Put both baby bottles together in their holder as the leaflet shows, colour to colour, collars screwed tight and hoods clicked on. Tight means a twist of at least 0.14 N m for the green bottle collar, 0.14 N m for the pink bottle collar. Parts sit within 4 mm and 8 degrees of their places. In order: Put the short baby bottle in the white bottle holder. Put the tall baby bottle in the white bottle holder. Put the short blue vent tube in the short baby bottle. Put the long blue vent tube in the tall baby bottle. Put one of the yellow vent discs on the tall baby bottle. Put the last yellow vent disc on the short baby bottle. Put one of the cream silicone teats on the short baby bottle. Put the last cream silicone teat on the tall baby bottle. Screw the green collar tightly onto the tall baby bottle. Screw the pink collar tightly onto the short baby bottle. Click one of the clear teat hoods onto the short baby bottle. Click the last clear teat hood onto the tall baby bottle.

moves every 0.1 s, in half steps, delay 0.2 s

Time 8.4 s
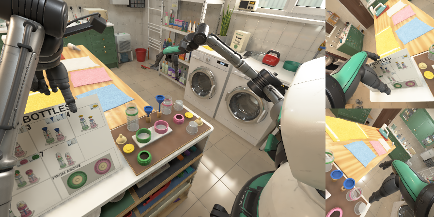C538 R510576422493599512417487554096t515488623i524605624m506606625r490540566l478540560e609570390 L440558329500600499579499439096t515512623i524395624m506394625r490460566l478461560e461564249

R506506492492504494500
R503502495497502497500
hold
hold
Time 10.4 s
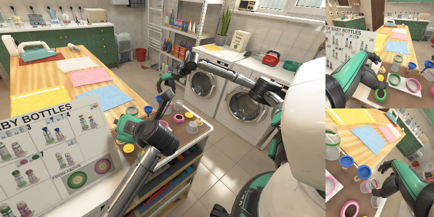C538 R511607420500600500419500559061t515509625i524585625m507585625r490540566l479539559e613578389 L486596344510576565596510474070t515496625i524411626m506410626r490460566l479461560e466601241

L571554486532484489500
L571552484532484489500
L572552482532484489500e548554492
L570550483532484489500e549548494
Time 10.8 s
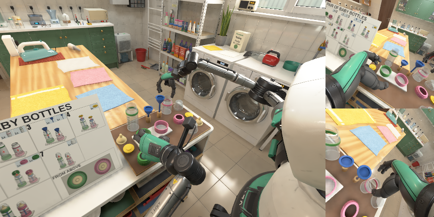C538 R511606420500600500419500559061t515509625i524585625m507585625r490540566l479539560e613577389 L501606343506558581599507487070t515496625i524411626m506410626r490460566l479461560e476615239

L556540485527486491500e542538494
L542528488519492494500e532528495
L523514492509496497500
hold
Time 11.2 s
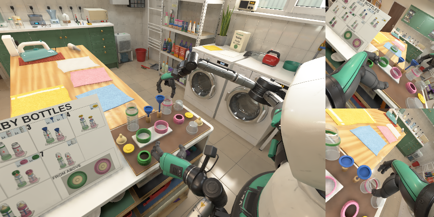C538 R511606420500600500419500559061t515509625i524585625m507585625r490540566l479539560e613577389 L515616340500538592600502499070t515496625i524411626m506410626r490460566l479461560e486625238

R500498500 L498500501
hold
hold
hold
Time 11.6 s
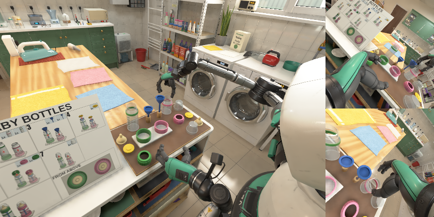C538 R511606420500600500419500559061t515509625i524585625m507585625r490540566l479539560e613577389 L518617339499534594600500501070t515496625i524411626m506410626r490460566l479461560e488627238

R511512501
R518526502
R515538501
R506538500
R500526500
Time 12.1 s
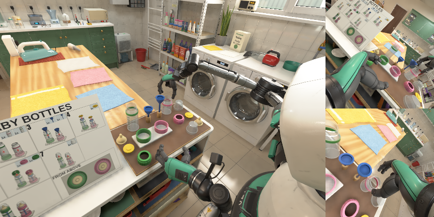C538 R513609420500600500419500559061t515509625i524585625m507585625r490540566l479539560e615578389 L518618339499534594600500501070t515496625i524411626m506410626r490460566l479461560e488627238

hold
R500500500
hold
Rt500503500i500497500m500497500
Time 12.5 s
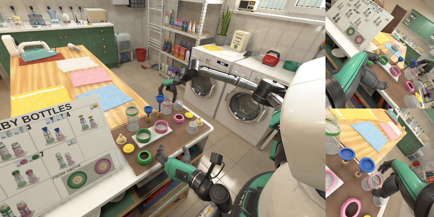C538 R514614420500600500419500559061t515509625i524585625m507585625r490540566l479539560e616579388 L518618339499534594600500501070t515496625i524411626m506410626r490460566l479461560e488627238

Rt500505500i500495500m500495500
Rt500505500i500495500
Rt500504500i500495500m500495500
Rt500504500i500495500m500495500
Rt500504500i500495500m500495500
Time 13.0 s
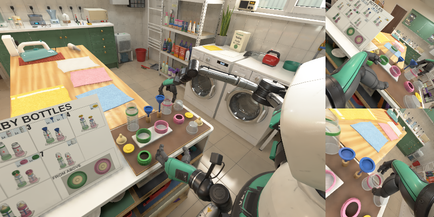C538 R514614420500600500419500559053t515513625i524581625m507580625r490540566l479539560e616579388 L518618339499534594600500501070t515496625i524411626m506410626r490460566l479461560e488627238

Rt500504500i500495500m500495500
Rt500504500i500495500m500495500
R499496498t500501500i500499500m499500500
R499480498t500508499i500498499m499498499r500500499l500500499
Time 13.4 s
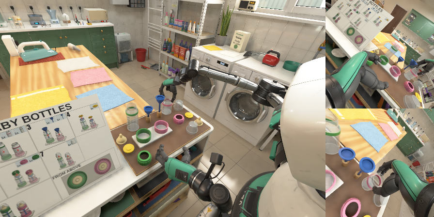C538 R514614420500600500419500559044t515517625i524575625m507575625r490540566l479539560e616579388 L518618339499534594600500501070t515496625i524411626m506410626r490460566l479461560e488627238

R500458500t501515497i499495499m500495498r500500497l500500497
R502428499t501518497i499492499m500492498
R501406497t501516497r500500497l501500497
R499396498t501517497i499489498m500490498r500500497
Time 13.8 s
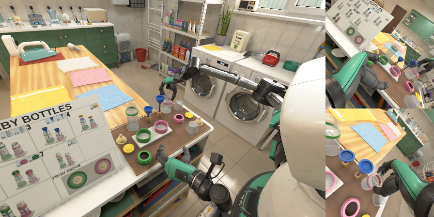C538 R514610420500600500419500559041t515518624i524574625m506574625r490540565l479540558e616578388 L518618339499535594600500501070t515496625i524411626m506410626r490460566l479461560e488627238

R500394500r500500497l500500498e473468507
R499394498i499490498r500500497l500500498
R499396490
R493416462r500501497l500501498
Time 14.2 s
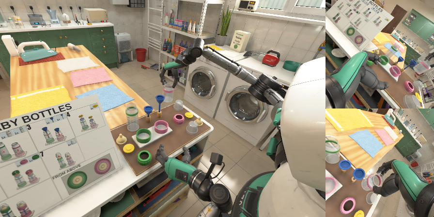C538 R514590420500600500419500559040t515519624i524573625m506573625r490540561l479540555e611573390 L518618339499534594600500501070t515496625i524411626m506410626r490460566l479461560e488627238

R488444432
R482480411
R482510403r499501499l500501498
R481528401
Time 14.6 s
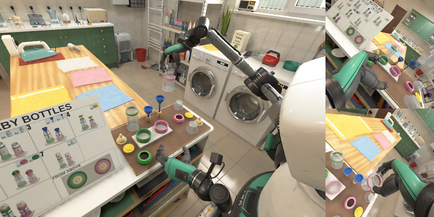C538 R513573413500600500419500559040t515519624i524573625m506573625r490541558l479540553e605568390 L518618339499534594600500501070t515496625i524411626m506410626r490460566l479461560e488627238

R482536403
R484554415r500501499
R486572433e506518500
R491588461
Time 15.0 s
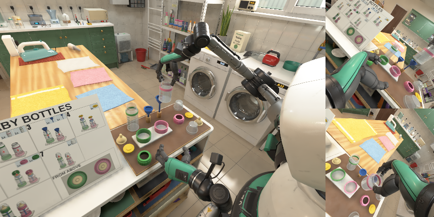C538 R509577392500600501420499559040t515519624i524573625m506573625r490541557l478541551e602570391 L518618339499534594600500501070t515496625i524411626m506410626r490460566l479461560e488627238

R497592484
R501580496
R502556499
R500528500
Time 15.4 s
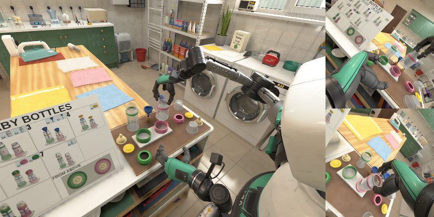C538 R507594383500600501420500559040t515519624i524573625m506573625r490542556l478541551e605575390 L518618339499534594600500501070t515496625i524411626m506410626r490460566l479461560e488627238

hold
hold
hold
hold
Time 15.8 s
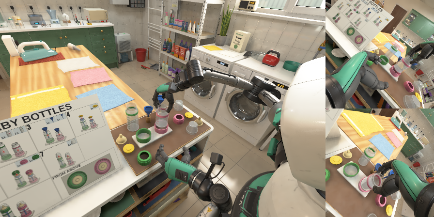C538 R507602382500600500419500559040t515519624i524573625m506573625r490542556l478541551e607577390 L518618339499534594600500501070t515496625i524411626m506410626r490460566l479461560e488627238

R501514502
R501528504
R501534504
R501532502
R500532500
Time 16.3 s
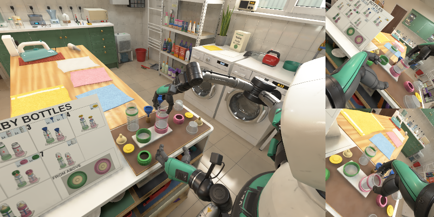C538 R507605383500600500419500559040t515519624i524573625m506573625r490542556l478541551e607578390 L518618339499534594600500501070t515496625i524411626m506410626r490460566l479461560e488627238

R500526500
R500516500
hold
hold
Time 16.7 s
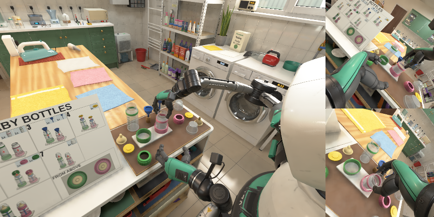C538 R507611383500600500419500559040t515519624i524573625m506573625r490542556l478541551e609580389 L518618339499534594600500501070t515496625i524411626m506410626r490460566l479461560e488627238

hold
Rt501509499i499495499m500496499
Rt500501500i500500501m500499500
Rt500499500i500501500m500501500
Rt500499500i500502500m500502500
R502502499t500498500m500502500
Rt500498500i500503500m500503500
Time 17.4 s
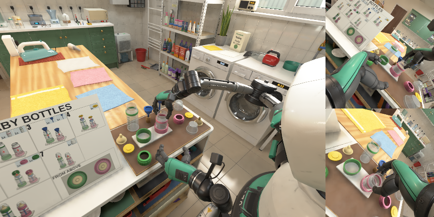C538 R507612383500600500419500559043t515517625i524574626m506574626r490542556l478541551e609580389 L518618339499534594600500501070t515496625i524411626m506410626r490460566l479461560e488627238

Rt500493500i500507500m500507500r500500503l500500502
Rt500495500r500499504l500499503
Rr500497505l501498506
Rr500499505l500499503
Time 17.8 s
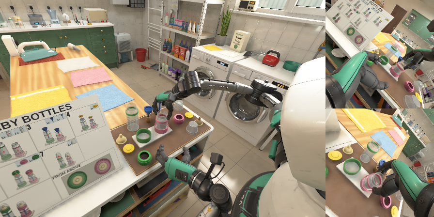C538 R507612383500600500419500559050t515514625i524579626m506579626r490542557l478541551e609580389 L518618339499534594600500501070t515496625i524411626m506410626r490460566l479461560e488627238

R500488500500498500500r500500504
R500466500500496500500i499500500r500501503l500500502
R487440500500490500500r500500502
R465420501500480500500r500500502e458478506
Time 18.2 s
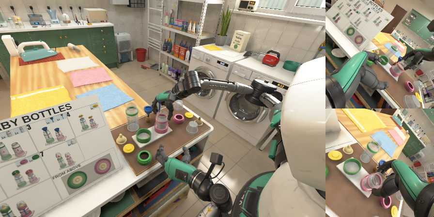C538 R507611383500600500419500559057t515511625i524582626m506582626r490540563l478540556e609580389 L518618339499534594600500501070t515496625i524411626m506410626r490460566l479461560e488627238

R436426503500474500500l500500502e430480505
R409448506500474500500e411488500
R394474504500476500500l501500501e401494494
R388486506501476502500l501499501
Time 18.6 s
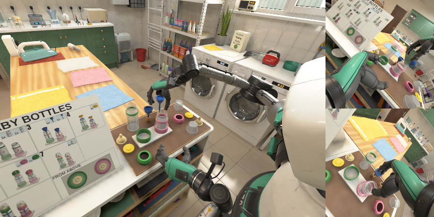C538 R500597384500600500412500548057t515510625i523582626m506583626r490540566l478540558e601576390 L518617339499534594600500501070t515496625i524411626m506410626r490460566l479461560e488627238

R403498506501480502500
R429510503501484502500
R458514501501490502500
R484508501
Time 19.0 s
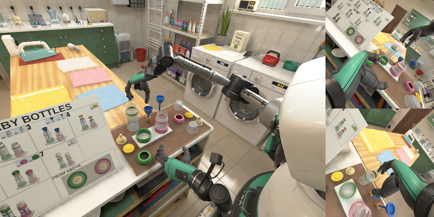C538 R478594385501600499405501533057t515510625i523582626m506583626r490540566l479539560e580575388 L518618339499534594600500501070t515496625i524411626m506410626r490460566l479461560e488627238

hold
hold
R500500500
hold
